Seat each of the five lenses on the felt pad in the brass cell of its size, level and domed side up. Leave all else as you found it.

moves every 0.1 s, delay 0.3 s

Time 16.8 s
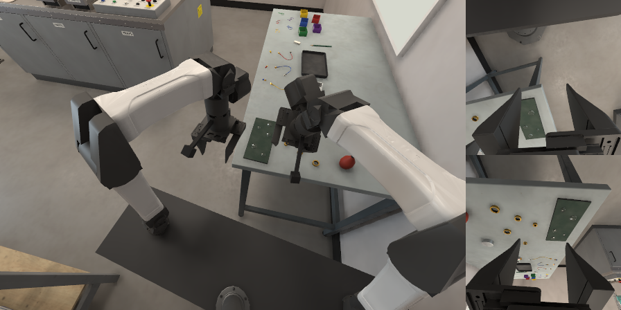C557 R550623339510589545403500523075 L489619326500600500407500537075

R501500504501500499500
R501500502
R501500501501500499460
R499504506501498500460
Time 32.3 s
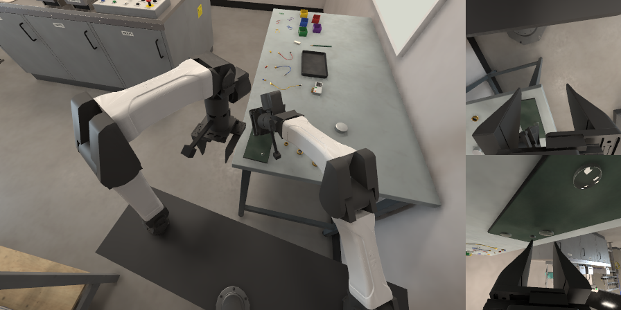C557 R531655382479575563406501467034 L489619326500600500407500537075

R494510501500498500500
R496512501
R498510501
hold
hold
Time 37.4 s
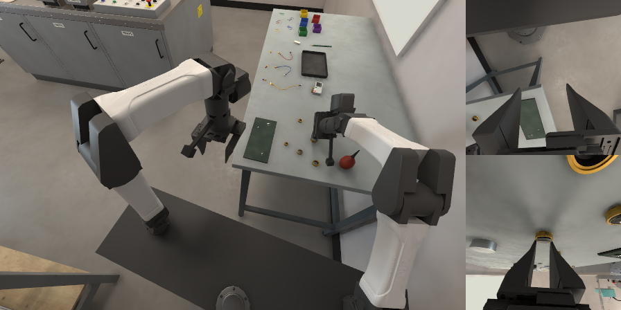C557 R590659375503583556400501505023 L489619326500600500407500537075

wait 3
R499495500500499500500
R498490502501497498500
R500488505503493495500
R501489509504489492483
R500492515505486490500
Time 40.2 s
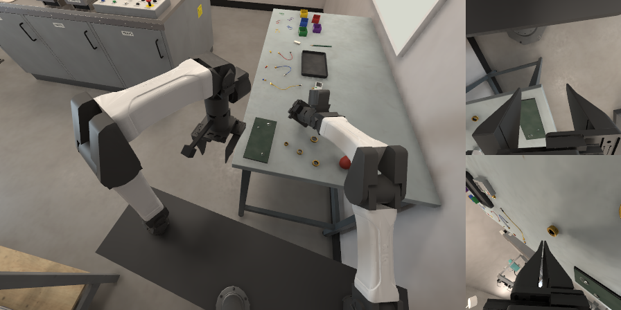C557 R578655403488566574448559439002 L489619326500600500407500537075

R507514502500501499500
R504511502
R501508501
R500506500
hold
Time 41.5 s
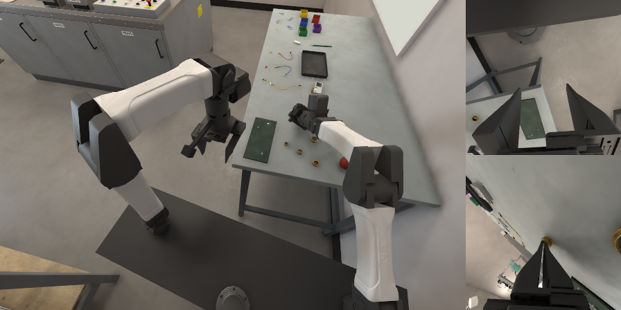C557 R580660403490565576447561441002 L489619326500600500407500537075

R496508479
R498511476
R500514475
R500514477
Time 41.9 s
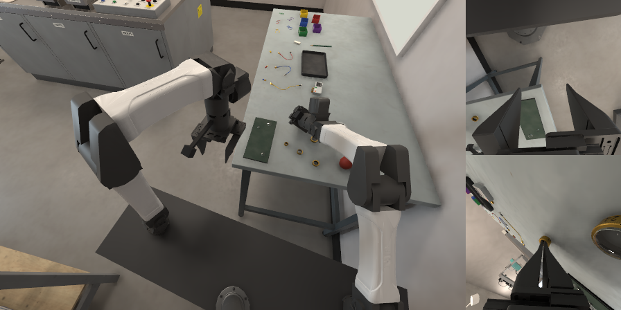C557 R580657401489561578448563443002 L489619326500600500407500537075

R500508484
hold
hold
hold
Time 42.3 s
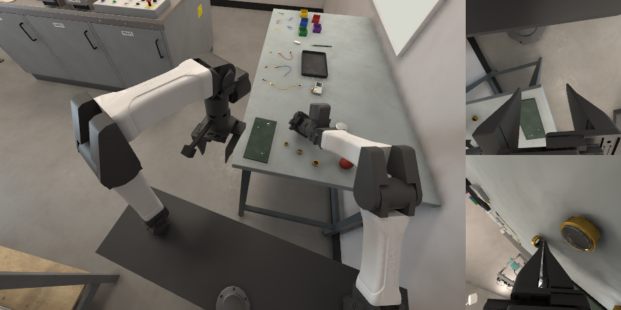C557 R579658395489562577448563442002 L489619326500600500407500537075

hold
R497492499500502502500
R496487498500504505500
R498486499499506507500
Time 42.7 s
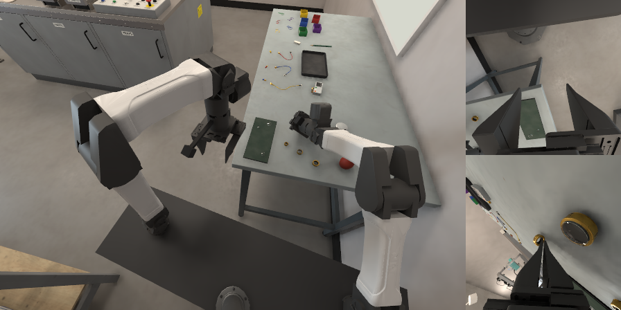C557 R579660393489564576448561440002 L489619326500600500407500537075

R502491498498508507500
R504492498498509507500
R505493499499509507500
R504495499499509507500
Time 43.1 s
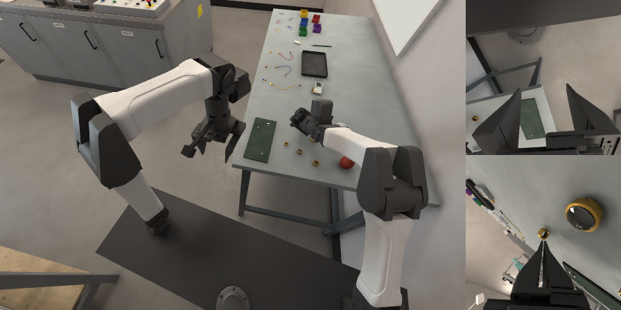C557 R579656393489564576443559443002 L489619326500600500407500537075

R503498499499509508500
R502498500499509508500
R502498500498509508512
R501499500498509508500
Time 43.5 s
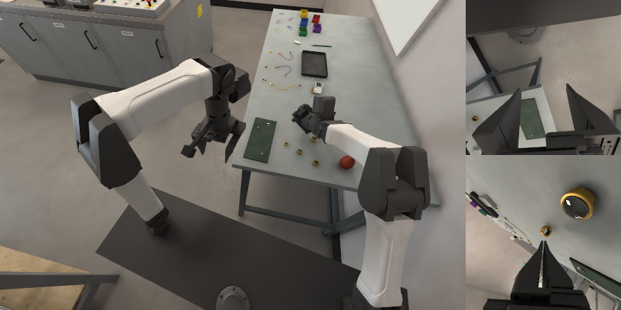C557 R580654392492565576432552448002 L489619326500600500407500537075

R500501500498509508500
R500501501498509507500
R501501501498509507512
R501500501499509507500
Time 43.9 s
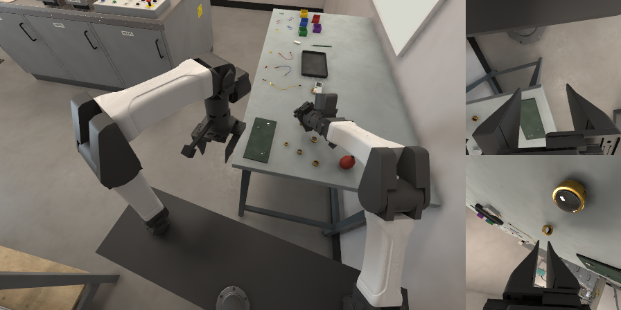C557 R581654392494566575421543456014 L489619326500600500407500537075

R500500501499509508500
R500500502499509508500
R501501502498509508506
R501501502498511510500
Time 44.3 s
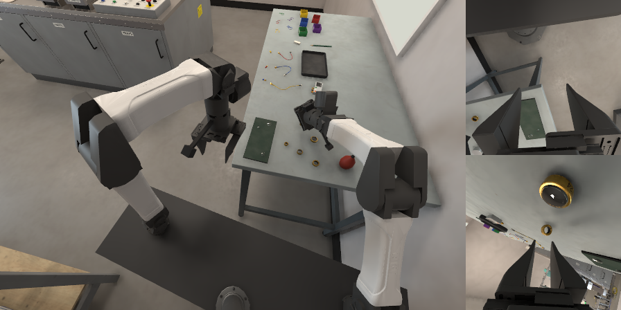C557 R581654393496567575414535463026 L489619326500600500407500537075

R501502502498514512500
R500502502498515513500
R500502502498515513500
R500501502498512511500
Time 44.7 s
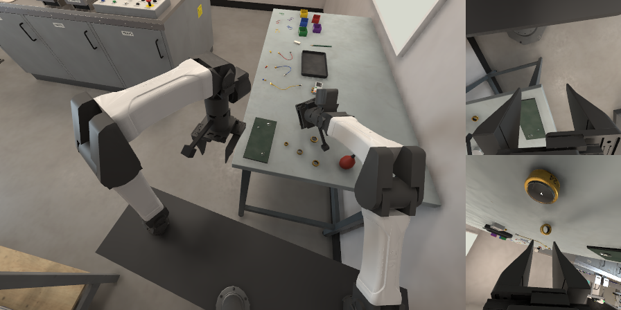C557 R581654394497568574406524475032 L489619326500600500407500537075

R500501502498510508500
R500500501499507505500
R500499501500504504500
R500502500500502502500
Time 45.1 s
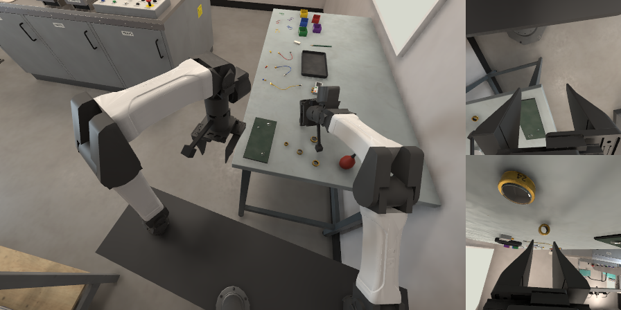C557 R581655394499570572401507492032 L489619326500600500407500537075

hold
hold
hold
R499504502500498499500
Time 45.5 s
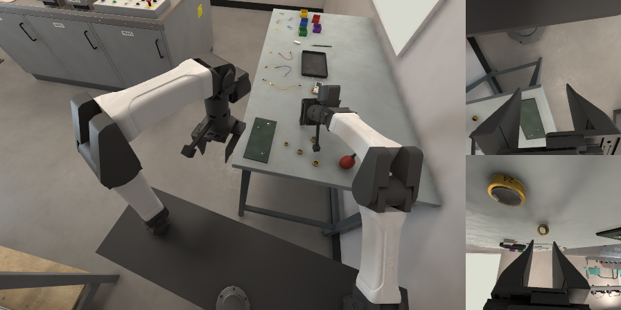C557 R580654395500570571400502498032 L489619326500600500407500537075

R499508504500497498500
R500510505
R501510504501499499500
R500507503
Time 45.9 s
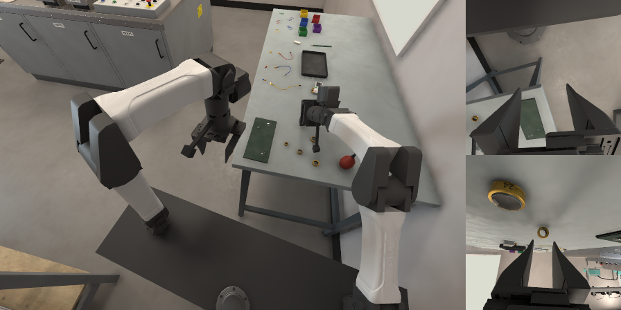C557 R580655395500571571400502498032 L489619326500600500407500537075

R499506503
hold
R500503501
R500501501
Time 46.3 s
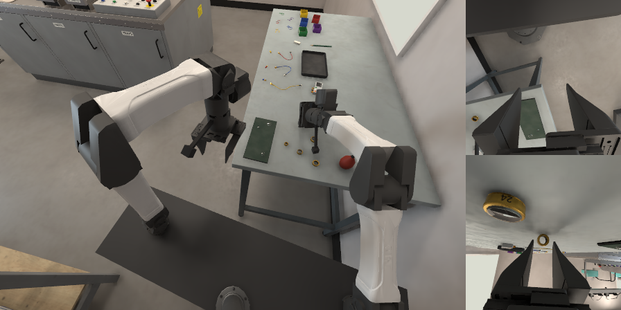C557 R580659396500570571400504496032 L489619326500600500407500537075

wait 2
R500501501500499500497
hold
R499500500500500500497
hold
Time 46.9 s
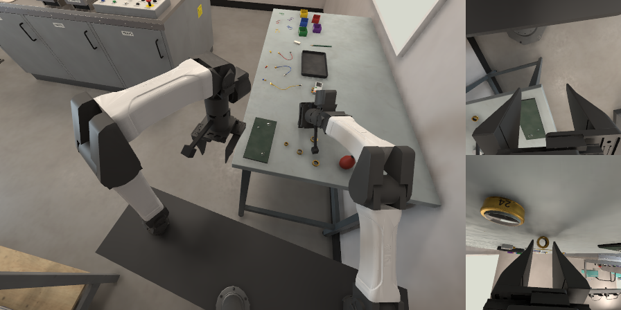C557 R580659396500570571400504496032 L489619326500600500407500537075

R501501500500500500497
hold
R499500500500500500497
hold
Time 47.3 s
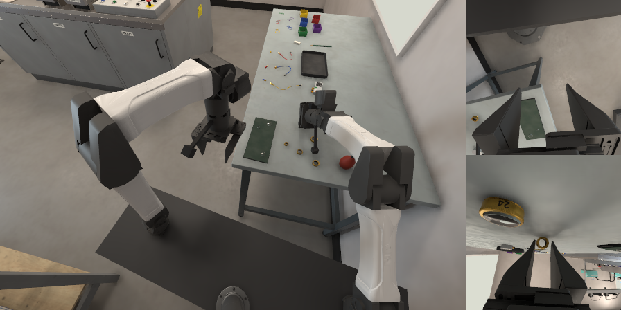C557 R580659396500570571400504496026 L489619326500600500407500537075

R501500500500500500497
hold
hold
hold
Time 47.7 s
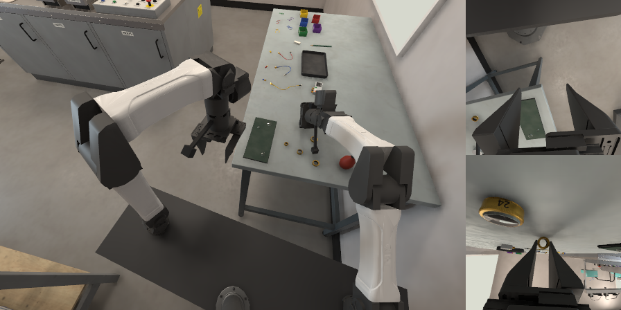C557 R580660396500570571400504496020 L489619326500600500407500537075

R500499499
R500497498498500500500
R502495493496501500500
R503492489496502501500
R502493486496502501500
R501500483494502501500
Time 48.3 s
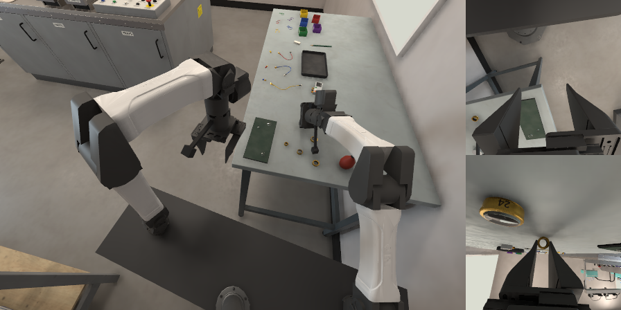C557 R580660396500571570400504496020 L489619326500600500407500537075

R500501485495501501500
R500501489497501500500
R500504492
R501505494
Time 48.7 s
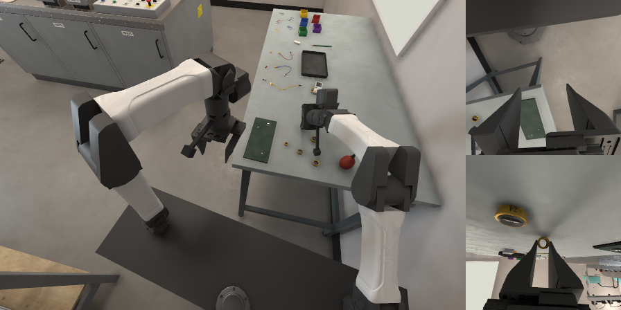C557 R581658391500575566400502498020 L489619326500600500407500537075

R501506495
R502505496
hold
hold
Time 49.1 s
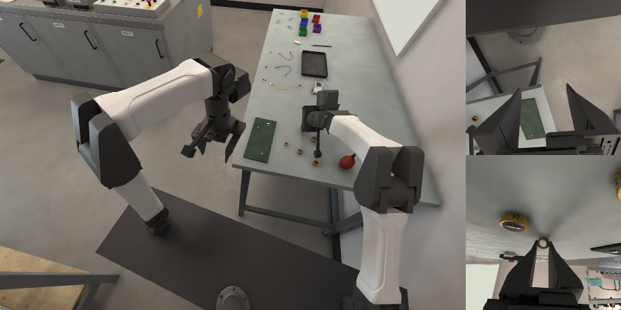C557 R581658389500576565400502498020 L489619326500600500407500537075

R501500499499500500508
R501500499
hold
hold
R500501497
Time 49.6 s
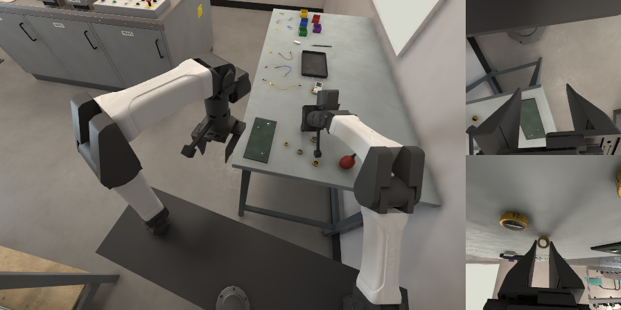C557 R581659388500577564400502498028 L489619326500600500407500537075

R498501491499499500500
R498500488499498499500
R499500489
R500500493
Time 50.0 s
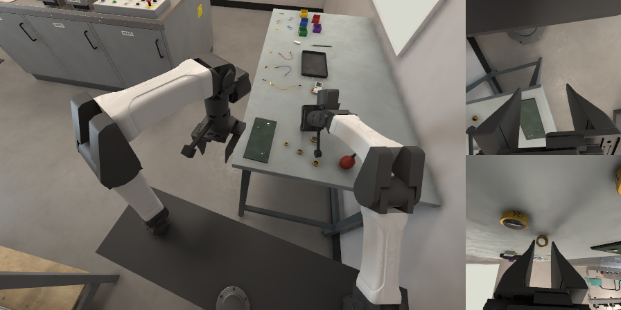C557 R581659388500577564400502498028 L489619326500600500407500537075

R500499497
hold
hold
hold
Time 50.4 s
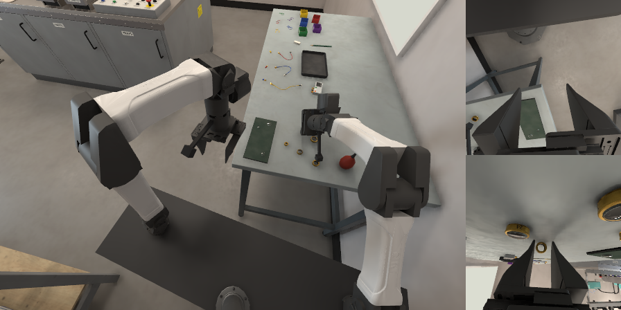C557 R580659384500578563400503496028 L489619326500600500407500537075

R503496501501499499481
R505495501501498498500
R503498501
R502500501
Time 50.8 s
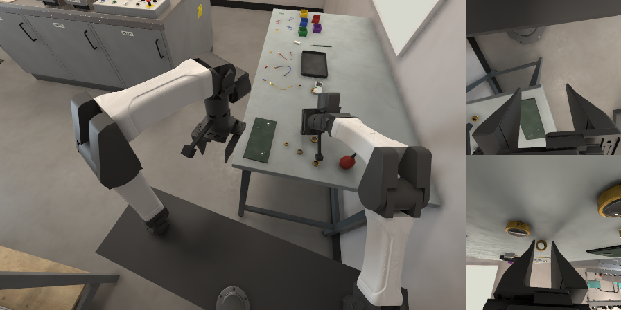C557 R580660384500578563400503496028 L489619326500600500407500537075

R501501503
R501501505500500500500
R501502506
R501502506
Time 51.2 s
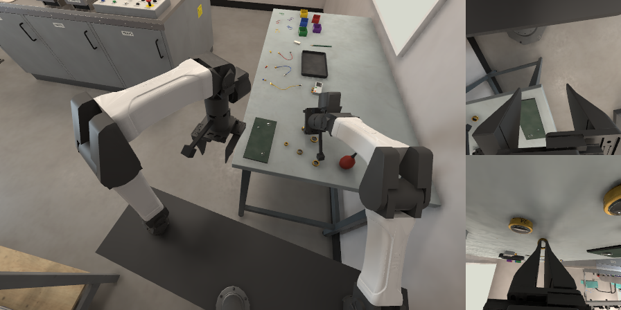C557 R582659384500577563400505495007 L489619326500600500407500537075

R501501506
R500501506
R500500504
hold
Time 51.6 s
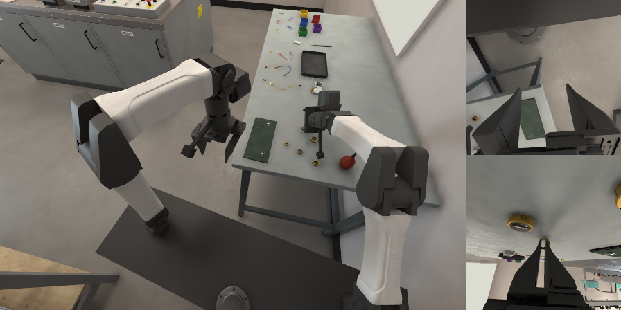C557 R582659386500577563400505495007 L489619326500600500407500537075

hold
hold
hold
R495494499500499500500
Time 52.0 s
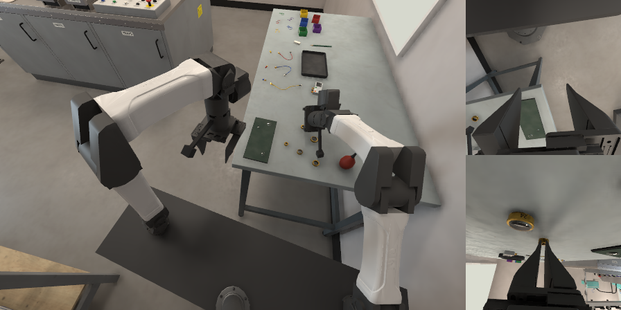C557 R582659388500577563400505495007 L489619326500600500407500537075

R489487496500498500518
R481484487498496500500
R471486479497494500500
R462491473495493500500
R454495469494492500500
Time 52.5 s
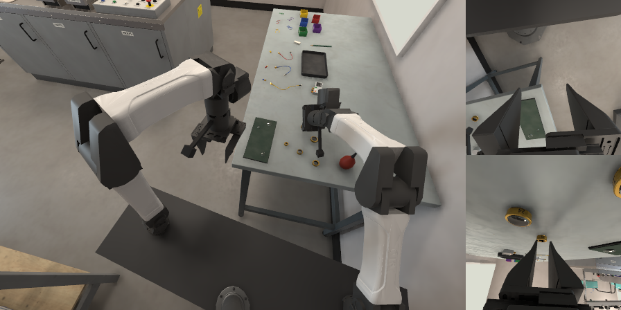C557 R579656387499577564400505494025 L489619326500600500407500537075

R452499467494491500500
R453500466494491500500
R454502465493491499500
R455501466493491499500
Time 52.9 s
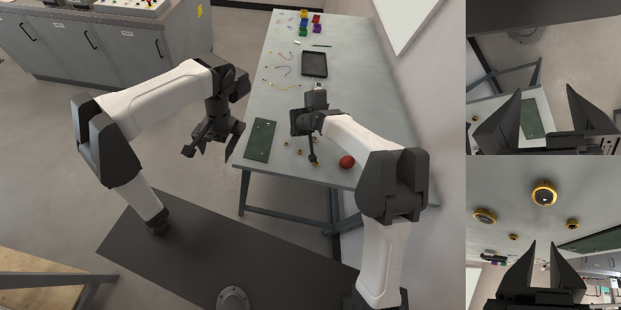C557 R565652378493580560401504483025 L489619326500600500407500537075

R456501467494491500500
R460503470495492500500
R468504476497494500500
R478503482498496499500
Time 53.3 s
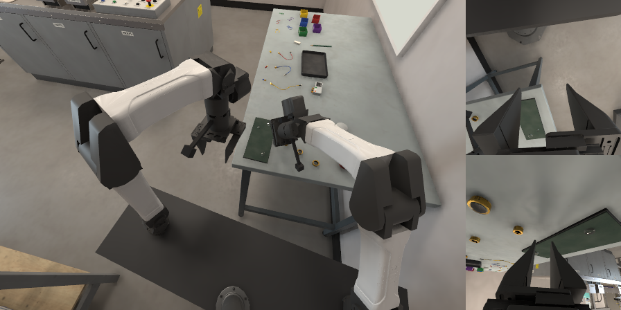C557 R547653365486584552404502471025 L489619326500600500407500537075

R488501490
hold
hold
hold
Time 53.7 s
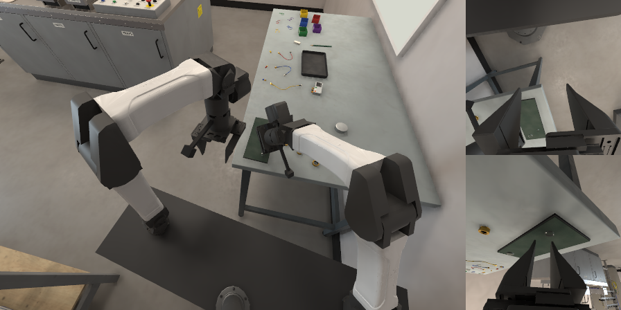C557 R536654357483586548407502464025 L489619326500600500407500537075

R498504499500500501500
R495509498
R496512498
R498512499
R499509499
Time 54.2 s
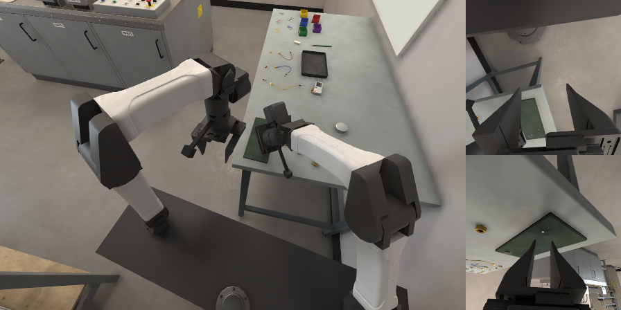C557 R535655356482586547407501463025 L489619326500600500407500537075

hold
R500503499499500500500
hold
hold
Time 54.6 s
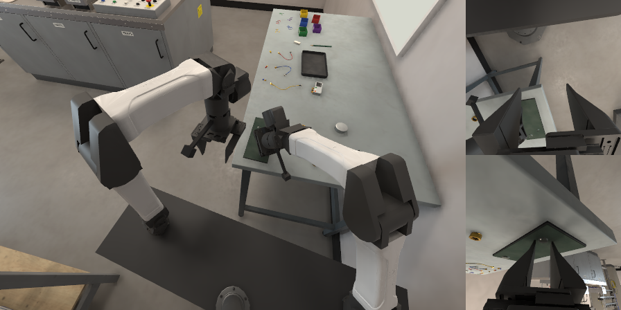C557 R534658356482586548407501463025 L489619326500600500407500537075

R500503500499500500497
hold
R499503499500500500497
hold
R500504499499500500497
hold
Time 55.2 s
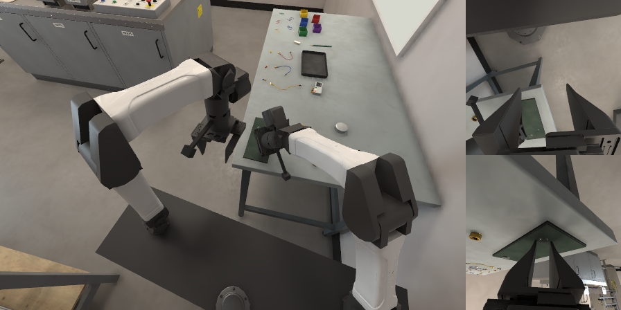C557 R534658356482586547407501463019 L489619326500600500407500537075

R500503499499500500497
R500503499
R500504498499500500497
R500504499
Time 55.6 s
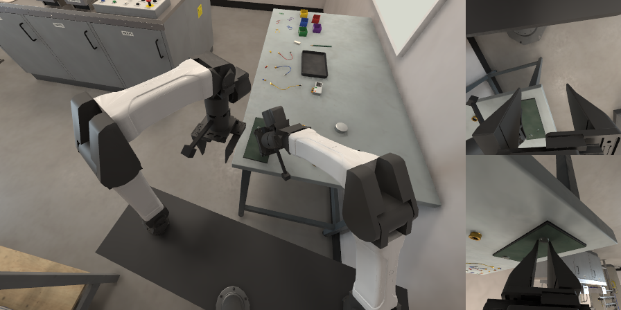C557 R534658356482586547407501463015 L489619326500600500407500537075

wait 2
R503495501500501500496
R507487505
R512485510501502500500
R519487516503503501500
R529491525505506501500
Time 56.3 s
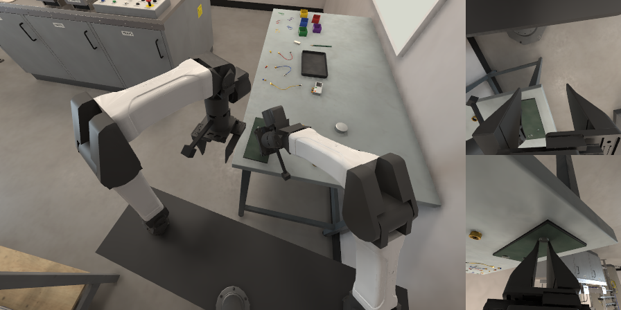C557 R535657356483586548407501464014 L489619326500600500407500537075

R538495532506509501500
R544498539508511501500
R547502539508511501500
R548502539508511501500
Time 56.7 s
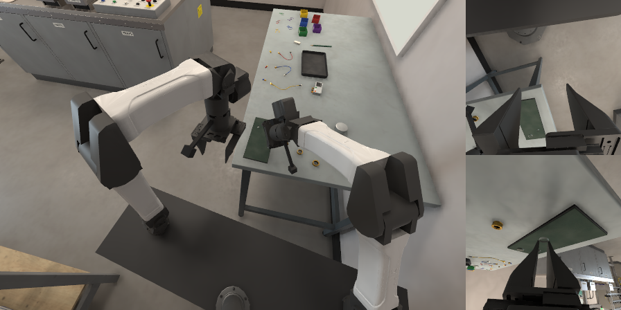C557 R541654362484585551405502468014 L489619326500600500407500537075

R547502536508511501500
R544501533508510501500
R538501529507509501500
R533501526505507501500
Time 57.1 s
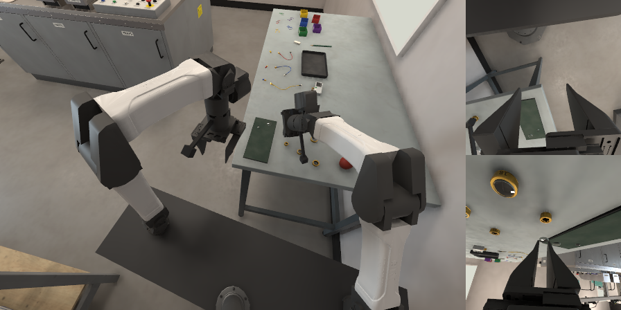C557 R560654378492578562401503484014 L489619326500600500407500537075

R528502522504506501500
R521501518
R515500515502502500500
R512499511502502500500
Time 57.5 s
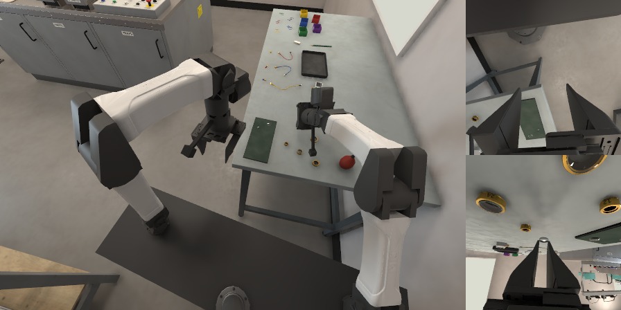C557 R573654387498574567400502494014 L489619326500600500407500537075

R511498509
R508499506
R505500504
hold
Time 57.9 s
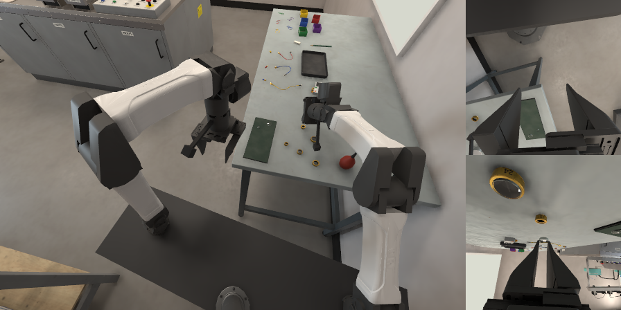C557 R580655392501573569400502499014 L489619326500600500407500537075

R501502501
hold
hold
R499506499498499500500
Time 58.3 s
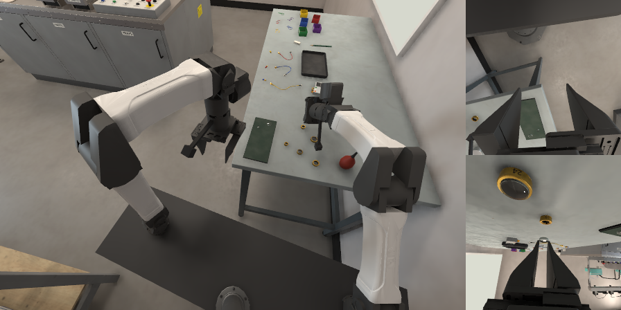C557 R582654394501572570400502499014 L489619326500600500407500537075

R497507500
R498505500
R500505500500499500500
hold
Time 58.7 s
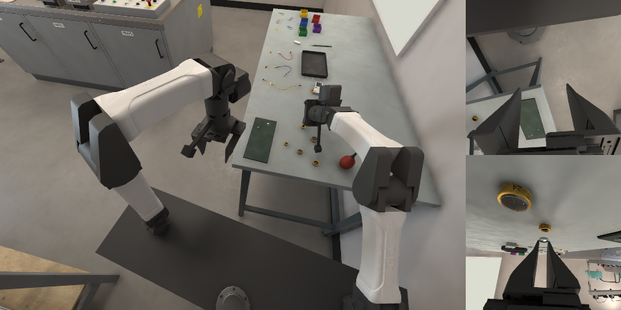C557 R581655393501573568400502499014 L489619326500600500407500537075

R499502501
R500501501
hold
hold
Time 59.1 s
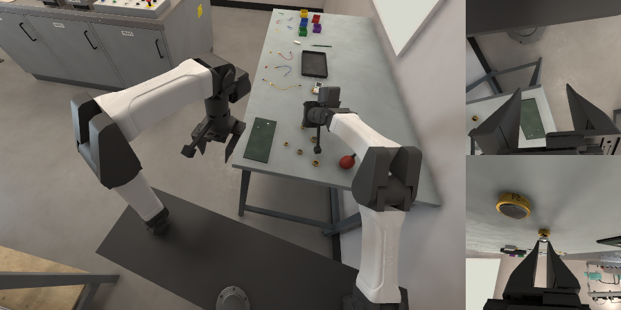C557 R581657393500573568400502498014 L489619326500600500407500537075

R501502502
R501503502501500500500
R500503502
R501504501
R500503501
R500504500
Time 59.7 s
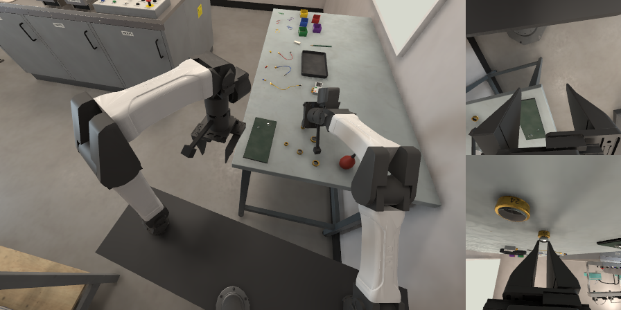C557 R581658394500573568400502498014 L489619326500600500407500537075

R501502499
R500500497500500500500
R500500496
R501501495
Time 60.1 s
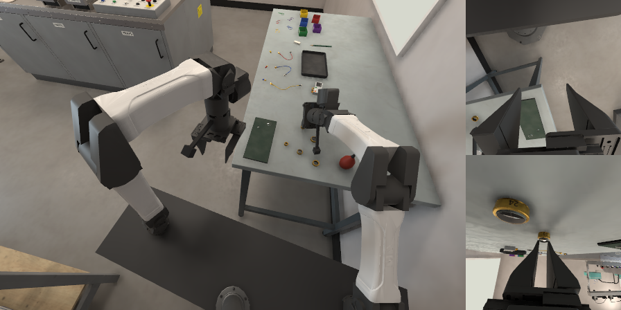C557 R582658394500572569400502498014 L489619326500600500407500537075

R501502495
hold
hold
hold
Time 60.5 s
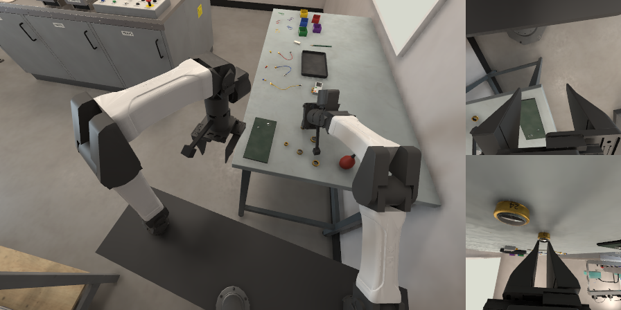C557 R582658393500572570400502498014 L489619326500600500407500537075

R500500497
R500499496
hold
R500500497
hold
